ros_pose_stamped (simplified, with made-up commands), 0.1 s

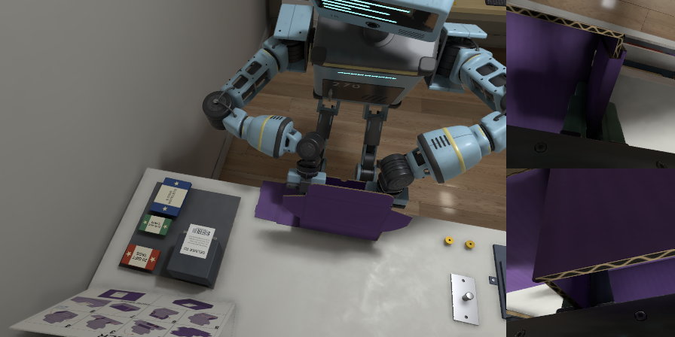R 542 -122 839, 54 2 -84, -3 100 1, 3. L 510 102 842, 6 0 -100, -2 100 0, 9. Base. Camera 1037 -83 1812, -52 -20 -83, -24 97 -7
right_pose: {position: {x: 0.5423, y: -0.1217, z: 0.8393}, orientation: {x: -0.011, y: 0.960, z: 0.008, w: 0.280}}
right_gripper: {position: 0.0026}
left_pose: {position: {x: 0.5097, y: 0.1019, z: 0.8421}, orientation: {x: -0.011, y: 1.000, z: 0.002, w: 0.028}}
left_gripper: {position: 0.0089}
base: {forward: 0.0000, left: 0.0000, turn_left: 0.000}

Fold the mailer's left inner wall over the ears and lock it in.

right_pose: {position: {x: 0.5423, y: -0.1207, z: 0.8284}, orientation: {x: -0.014, y: 0.959, z: 0.015, w: 0.282}}
right_gripper: {position: 0.0000}
left_pose: {position: {x: 0.5109, y: 0.1026, z: 0.8421}, orientation: {x: -0.011, y: 1.000, z: 0.001, w: 0.028}}
left_gripper: {position: 0.0239}
base: {forward: 0.0001, left: 0.0000, turn_left: 0.000}
